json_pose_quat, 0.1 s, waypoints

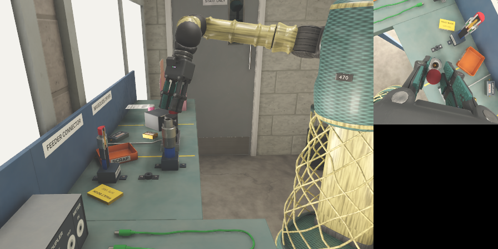R 795 -284 216, 39 6 -92, 14 -99 0, 32. Base. Camera 1304 413 449, -60 -73 -33, -77 64 -3
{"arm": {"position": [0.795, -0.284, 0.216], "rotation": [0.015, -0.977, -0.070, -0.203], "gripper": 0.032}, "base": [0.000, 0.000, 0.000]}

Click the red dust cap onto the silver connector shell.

{"arm": {"position": [0.811, -0.282, 0.213], "rotation": [0.015, -0.977, -0.072, -0.203], "gripper": 0.000}}
